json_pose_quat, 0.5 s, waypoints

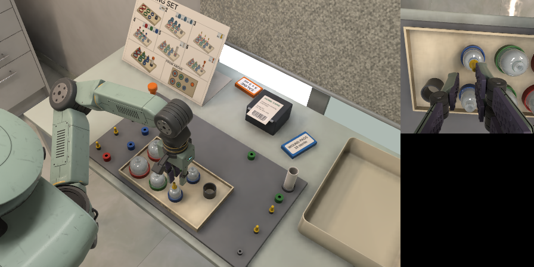R 510 -116 129, 0 0 -100, -1 100 0, 20. Base. Camera 59 -514 1044, 52 37 -77, 59 -81 0
{"arm": {"position": [0.510, -0.116, 0.129], "rotation": [0.001, -0.004, 1.000, -0.001], "gripper": 0.020}, "base": [0.000, 0.000, 0.000]}

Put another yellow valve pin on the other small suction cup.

{"arm": {"position": [0.539, -0.265, 0.119], "rotation": [0.001, -0.003, 1.000, 0.000], "gripper": 0.022}}
